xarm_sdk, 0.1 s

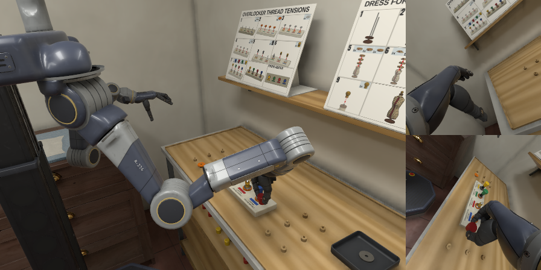R 479 -311 104, 0 -1 -100, 11 99 -1, 13, tips 15 27 124, 15 65 126, 6 45 63, -10 43 56, -22 42 51. L 399 350 201, 50 0 -87, -87 0 -50, 96, tips 15 12 123, 21 -106 124, 4 -106 125, -13 -107 122, -28 -104 102. Base. Camera 93 -819 589, 36 84 -41, 90 -43 -8
right.set_servo_cartesian([479.3, -310.8, 103.7, -179.6, 0.0, 173.9])
right.set_gripper_position(113)
right.move_thumb(15.1, 27.0, 124.2)
right.move_index(14.9, 64.9, 125.9)
right.move_middle(6.4, 44.6, 62.9)
right.move_ring(-10.0, 43.3, 56.1)
right.move_little(-22.0, 41.7, 51.0)
left.set_servo_cartesian([399.0, 350.4, 201.3, -150.1, -0.1, -90.2])
left.set_gripper_position(850)
left.move_thumb(15.0, 12.0, 123.1)
left.move_index(21.1, -105.7, 124.2)
left.move_middle(4.0, -106.2, 125.3)
left.move_ring(-12.5, -106.9, 121.6)
left.move_little(-28.2, -104.4, 102.2)
base.move(0.0, 0.0, 0.0)

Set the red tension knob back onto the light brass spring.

right.set_servo_cartesian([488.0, -283.1, 121.6, -180.0, -0.2, 182.4])
right.set_gripper_position(0)
right.move_thumb(16.0, 36.4, 122.3)
right.move_index(16.2, 55.6, 123.7)
right.move_middle(6.3, 44.7, 62.8)
right.move_ring(-10.1, 43.4, 56.7)
right.move_little(-21.3, 40.9, 51.6)
left.set_servo_cartesian([398.8, 350.3, 201.5, -150.1, -0.1, -90.3])
